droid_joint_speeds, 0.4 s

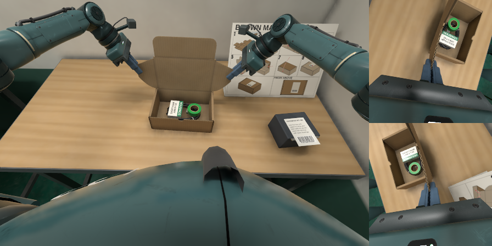R joints 79 16 -83 42 111 -70 -67, 632 -75 174, 3 54 -84, 100 -7 -1, 3. L joints 80 42 -85 57 111 -73 -67, 604 269 178, 10 -46 -88, -97 -23 1, 3. Torso joints 460. Base. Head 9 54. Camera 102 12 579, 58 9 -81, 16 -99 0

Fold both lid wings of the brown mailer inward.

[0.04, 0.54, -0.33, 1.31, -0.69, 0.90, 1.83, 0.97, 0.11, 0.39, -0.28, 0.98, -0.54, 0.61, 1.64, 0.97, 0.003, 0.000, 0.000, 0.000, 0.00, 0.00]
